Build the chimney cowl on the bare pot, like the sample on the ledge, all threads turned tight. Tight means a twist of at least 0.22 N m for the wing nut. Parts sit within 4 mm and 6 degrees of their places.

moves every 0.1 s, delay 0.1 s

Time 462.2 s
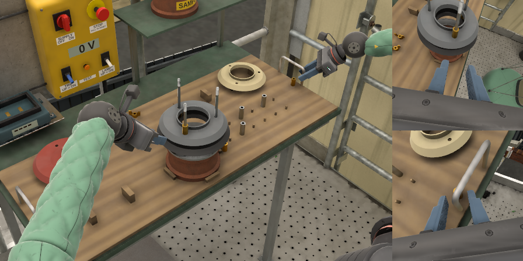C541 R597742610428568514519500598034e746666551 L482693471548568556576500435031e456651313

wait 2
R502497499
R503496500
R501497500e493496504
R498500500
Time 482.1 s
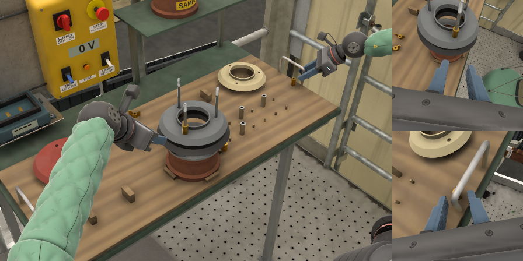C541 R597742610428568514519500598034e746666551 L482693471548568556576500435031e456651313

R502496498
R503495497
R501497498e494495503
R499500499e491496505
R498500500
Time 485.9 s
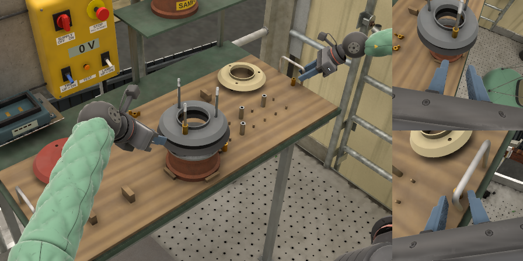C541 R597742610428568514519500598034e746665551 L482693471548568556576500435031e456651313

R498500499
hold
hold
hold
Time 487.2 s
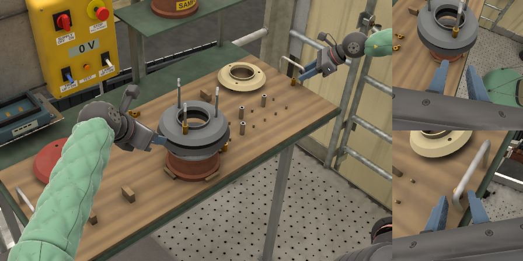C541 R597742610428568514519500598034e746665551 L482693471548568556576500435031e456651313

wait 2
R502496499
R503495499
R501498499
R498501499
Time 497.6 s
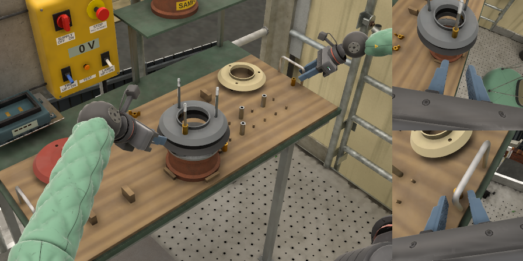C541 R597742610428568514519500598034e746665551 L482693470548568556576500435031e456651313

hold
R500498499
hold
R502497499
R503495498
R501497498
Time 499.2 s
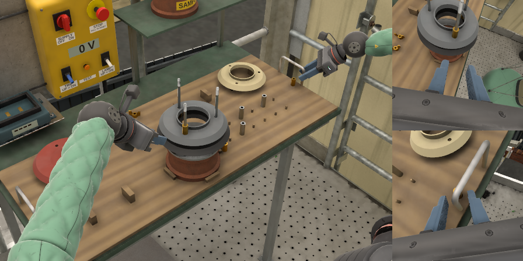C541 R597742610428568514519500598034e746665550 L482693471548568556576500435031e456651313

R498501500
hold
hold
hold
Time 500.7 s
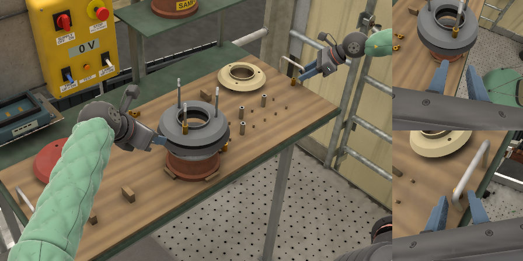C541 R597742610428568514519500598034e746665551 L482693470548568556576500435031e456651313

R503496498
R500497498
R498500499
hold
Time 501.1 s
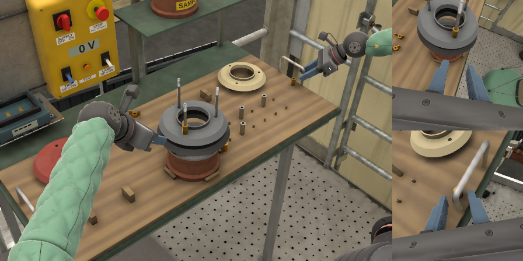C541 R597742610428568514519500598034e746666550 L482693470548568556576500435031e456651313

R499499499
hold
hold
R502497499
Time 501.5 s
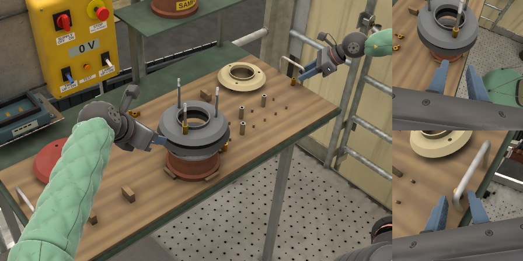C541 R597742610428568514519500598034e746666551 L482693471548568556576500435031e456651313

R504496499
R502498499
R498500499
hold
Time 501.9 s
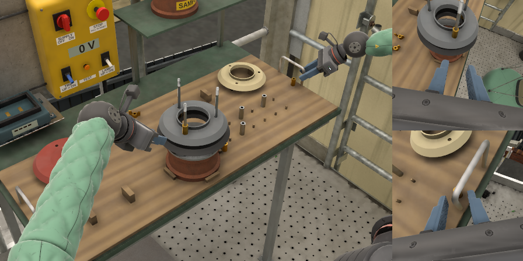C541 R597742610428568514519500598034e746666550 L482693470548568556576500435031e456651313

hold
hold
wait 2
R502497499
R503496499
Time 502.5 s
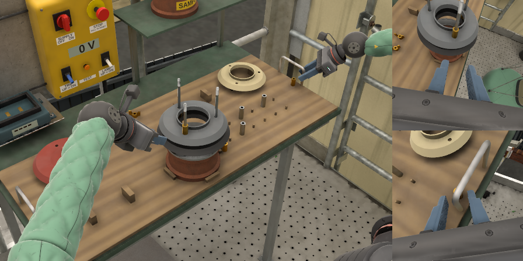C541 R597742610428568514519500598034e746666551 L482693470548568556576500435031e456651313

R501498499
R498501499
Re491495505
R499499499
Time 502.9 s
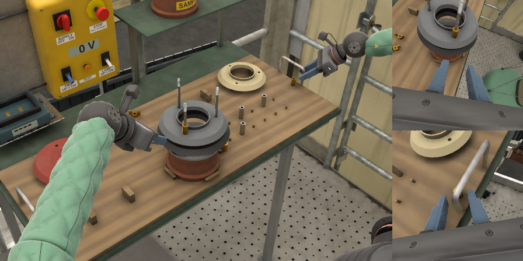C541 R597742610428568514519500598034e746666551 L482693470548568556576500435031e456651313

hold
hold
hold
hold
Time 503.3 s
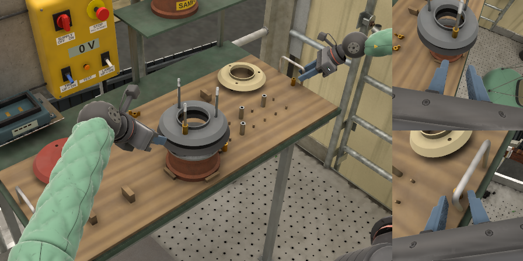C541 R597742610428568514519500598034e745665551 L482693470548568556576500435031e456651313

R502497499
R503495498
R501497498
R498500499
hold
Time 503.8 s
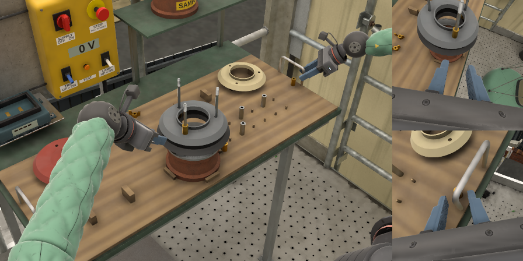C541 R597742610428568514519500598034e746665550 L482693470548568556576500435031e456651313

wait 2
R500498499
hold
R502497499
R503496499
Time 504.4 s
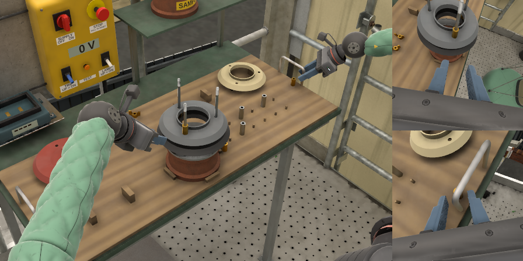C541 R597742610428568514519500598034e745665551 L482693470548568556576500435031e456651313

R501497500
R498500500
hold
hold
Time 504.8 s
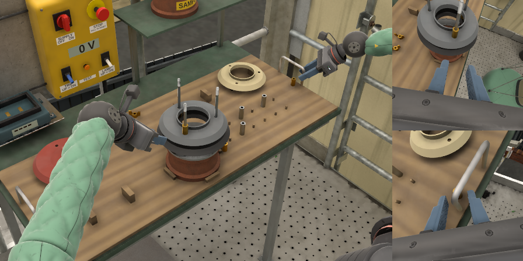C541 R597742610428568514519500598034e745665551 L482693470548568556576500435031e456651313

hold
hold
hold
R502496498
R503495498
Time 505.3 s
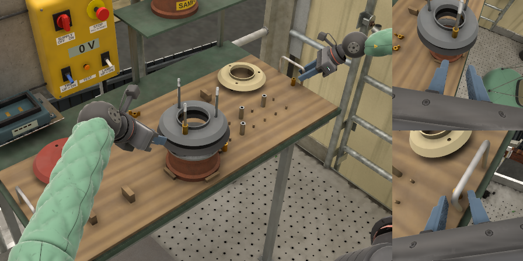C541 R597742610428568514519500598034e745665551 L482693470548568556576500435031e456651313

R501497498
R498500499
R498501499
hold
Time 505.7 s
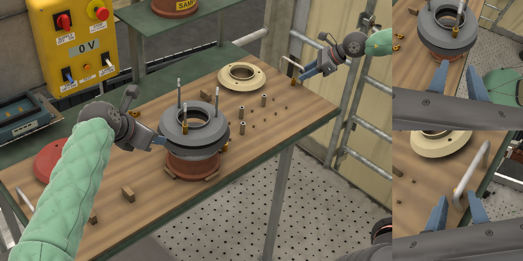C541 R597742610428568514519500598034e746665551 L482693470548568556576500435031e456651313

hold
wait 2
R502497499
R503496498
R501497498
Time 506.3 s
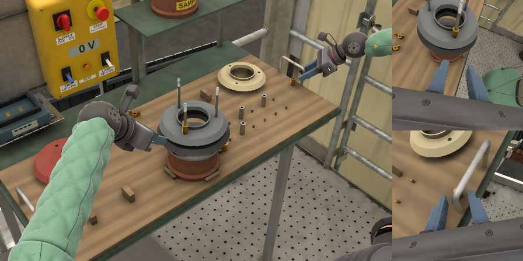C541 R597742610428568514519500598034e746665551 L482693471548568556576500435031e456651313

R498500499
hold
hold
R500498499
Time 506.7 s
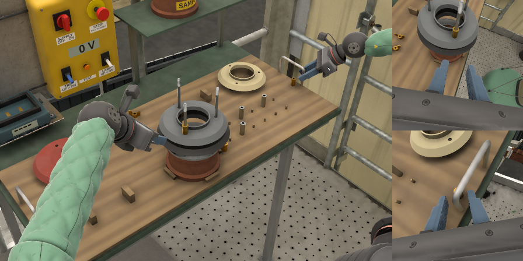C541 R597742610428568514519500598034e745665551 L482693470548568556576500435031e456651313

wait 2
R502497500
R503496500
R501497500
R499500500
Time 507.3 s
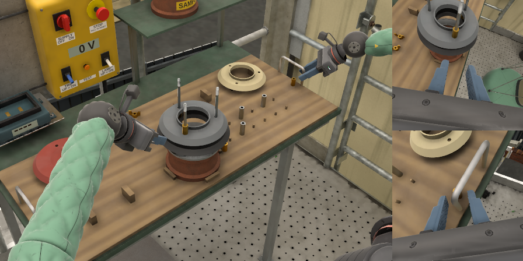C541 R597742610428568514519500598034e746665550 L482693471548568556576500435031e456651313

R498501499
hold
hold
hold
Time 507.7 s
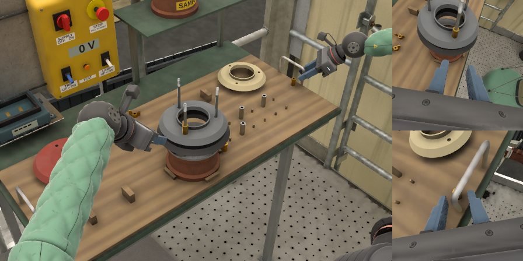C541 R597742610428568514519500598034e745665551 L482693471548568556576500435031e456651313

R502496498
R504495498
R502497498
R498500499
R497501499
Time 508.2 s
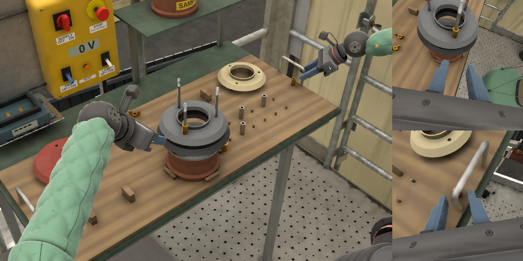C541 R598741610428568514519500598034e746665550 L482693470548568556576500435031e456651313

hold
hold
hold
hold
R502497499
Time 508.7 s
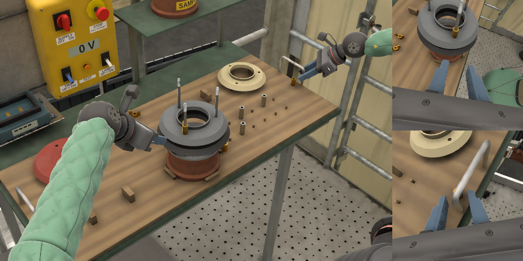C541 R597742610428568514519500598034e746665551 L482693470548568556576500435031e456651313

R503496500
R501497500
R498500500
hold
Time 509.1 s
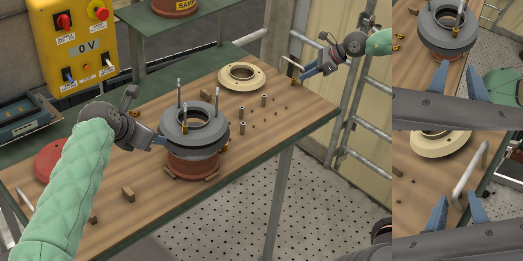C541 R597742610428568514519500598034e746665550 L482693470548568556576500435031e456651313

hold
hold
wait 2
R502497498
R503496497
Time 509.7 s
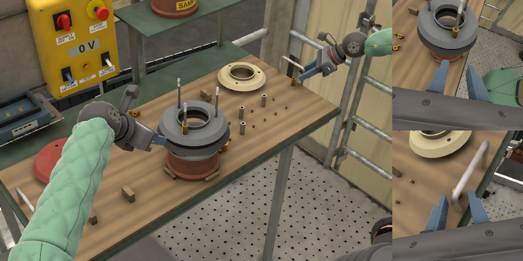C541 R597742611428568514519500598034e745665551 L482693470548568556576500435031e456651313

R501497497
R498500498
hold
hold
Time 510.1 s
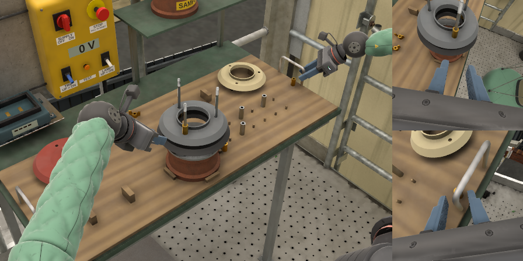C541 R597742610428568514519500598034e746665551 L482693470548568556576500435031e456651313

hold
hold
hold
R502497499
R503496500
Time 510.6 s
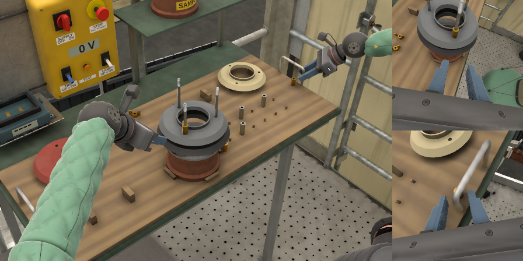C541 R597742610428568514519500598034e746665551 L482693470548568556576500435031e456651313

R501497500
R498500500
hold
hold
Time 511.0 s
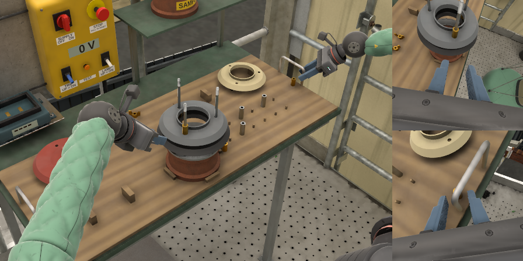C541 R597742610428568514519500598034e746665551 L482693470548568556576500435031e456651313

hold
R500498498
hold
R502497498
R503496498
R501497499
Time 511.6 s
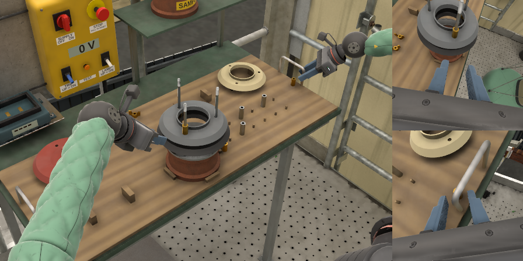C541 R597742610428568514519500598034e746665551 L482693470548568556576500435031e456651313

R498500499
hold
hold
hold
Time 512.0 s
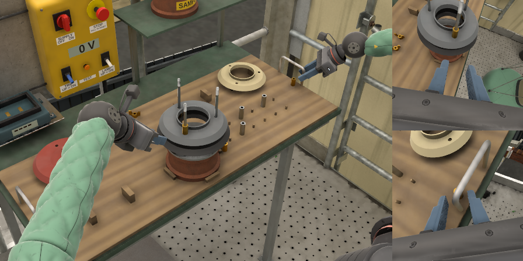C541 R597742610428568514519500598034e746665551 L482693471548568556576500435031e456651313

R500498499
hold
R502497499
R503496498
R501497498
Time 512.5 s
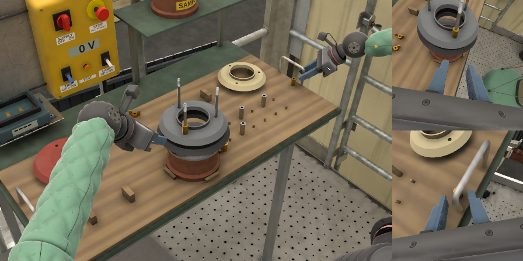C541 R597742610428568514519500598034e746665551 L482693471548568556576500435031e456651313

R498500499
hold
hold
hold
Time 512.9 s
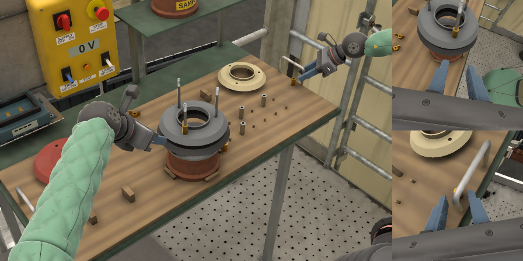C541 R597742610428568514519500598034e746665551 L482693471548568556576500435031e456651313

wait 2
R502497499
R503496499
R501497499
R498500500
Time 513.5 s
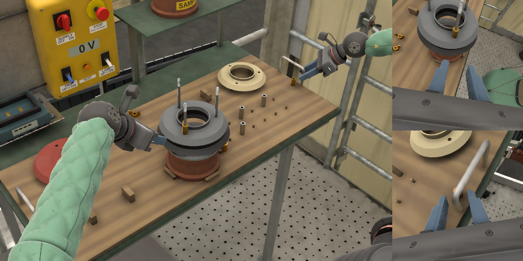C541 R597742610428568514519500598034e746666550 L482693471548568556576500435031e456651313

hold
R499499499
hold
hold
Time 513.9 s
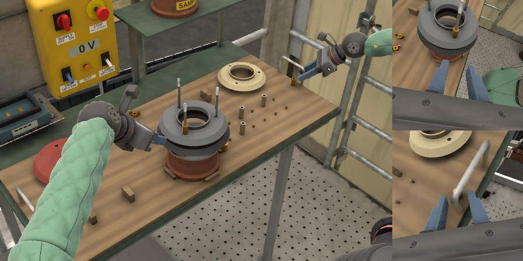C541 R597742610428568514519500598034e746666551 L482693471548568556576500435031e456651313

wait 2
R502497499
R503496499
R502497499
R499500500
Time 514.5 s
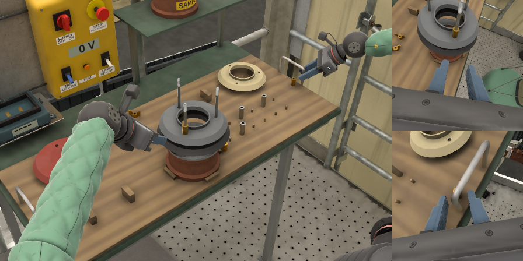C541 R597742610428568514519500598034e746666550 L482693471548568556576500435031e456651313

R498501500
hold
hold
hold
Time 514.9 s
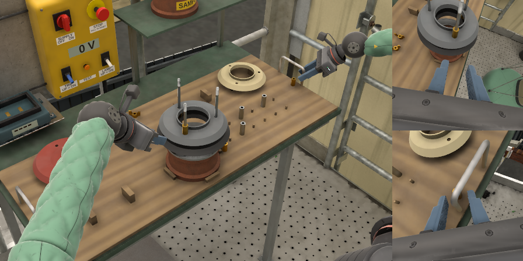C541 R597742610428568514519500598034e746666551 L482693471548568556576500435031e456651313

hold
R502496498
R503495497
R501497498
R498500499
R497501499e490497506
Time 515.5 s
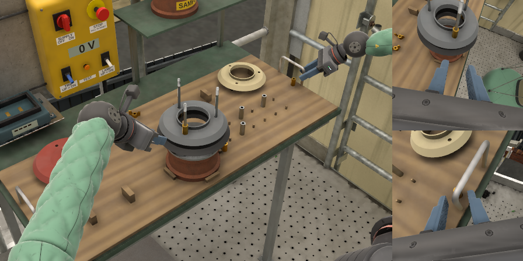C541 R598741610428568514519500598034e746666550 L482693470548568556576500435031e456651313

Re491495505
hold
hold
R502495498
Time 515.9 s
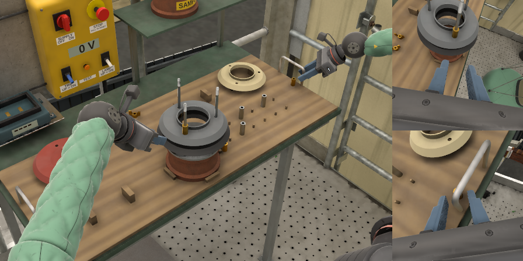C541 R597742610428568514519500598034e745665551 L482693471548568556576500435031e456652313

R504495498
R501498499
R498501500
hold
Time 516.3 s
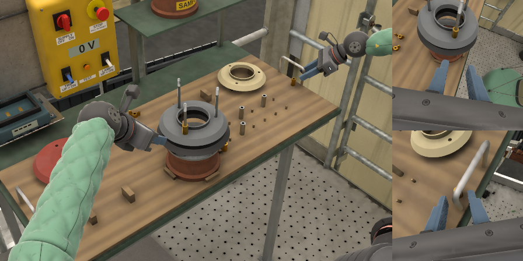C541 R597741610428568514519500598034e746665550 L482693470548568556576500435031e456651313

hold
hold
hold
hold
R502497499
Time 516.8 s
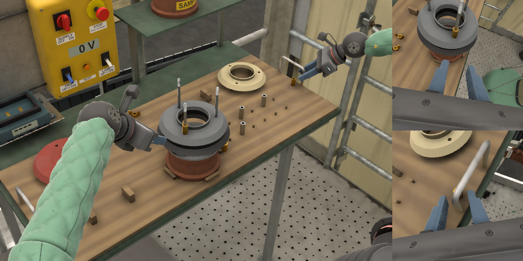C541 R597742610428568514519500598034e745665551 L482693470548568556576500435031e456651313

R503496499
R501497500
R498500500
hold
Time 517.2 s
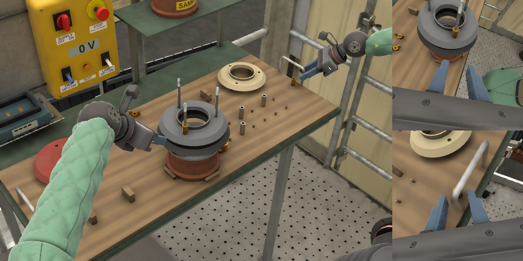C541 R598742610428568514519500598034e746665550 L482693470548568556576500435031e456651313

R499499499
hold
hold
R502496498
R503495497
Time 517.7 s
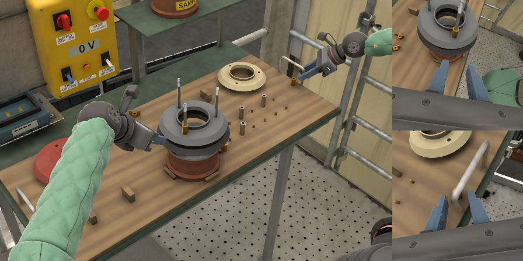C541 R597742610428568514519500598034e745665551 L482693471548568556576500435031e456651313

R501497498
R498501499
hold
hold
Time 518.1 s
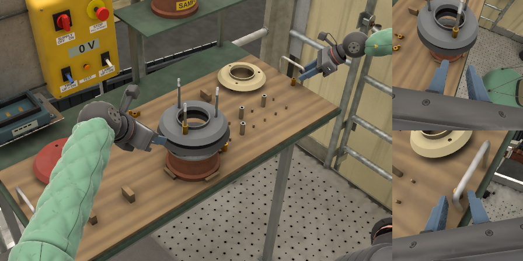C541 R597742610428568514519500598034e746665551 L482693470548568556576500435031e456651313

hold
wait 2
R502497499
R503496500
R501497500
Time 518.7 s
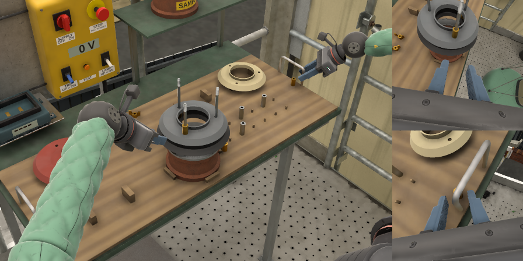C541 R597742610428568514519500598034e746665551 L482693470548568556576500435031e456651313

R498500500
hold
hold
hold
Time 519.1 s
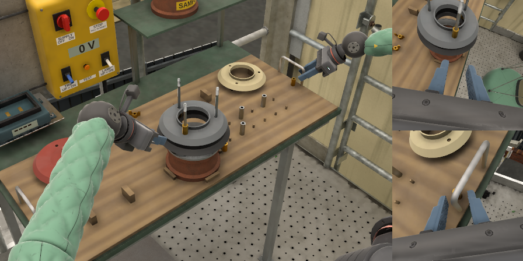C541 R597742611428568514519500598034e745665551 L482693470548568556576500435031e456651313

hold
hold
R502497498
R503496497
R501497497
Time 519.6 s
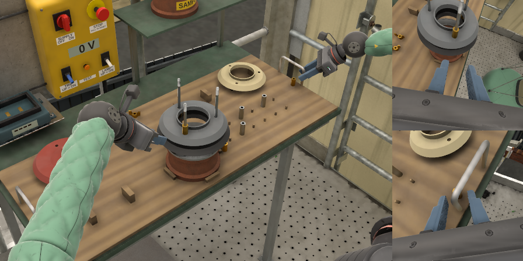C541 R597742610428568514519500598034e746665551 L482693471548568556576500435031e456651313

R498500498
hold
R499499500
hold
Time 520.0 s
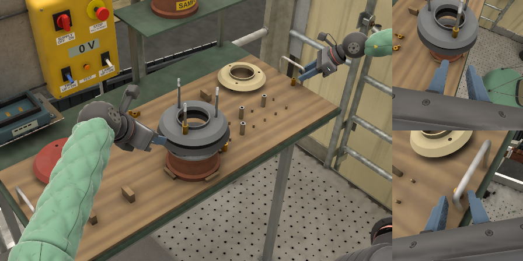C541 R597742610428568514519500598034e746665551 L482693471548568556576500435031e456651313

hold
R502497499
R503496499
R501497499
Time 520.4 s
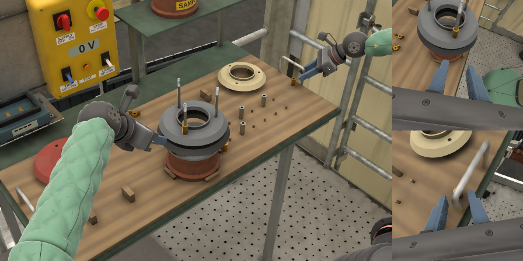C541 R597742610428568514519500598034e746665551 L482693471548568556576500435031e456651313

R499500500
R498501500
hold
hold
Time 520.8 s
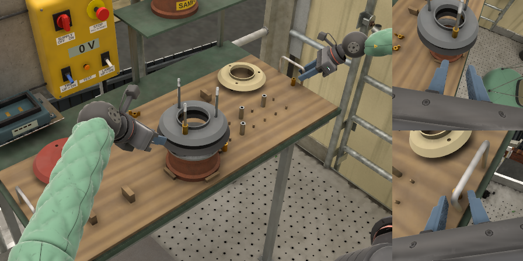C541 R597742610428568514519500598034e745665551 L482693471548568556576500435031e456651313

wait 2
R502496498
R503495498
R501497499
R499501499
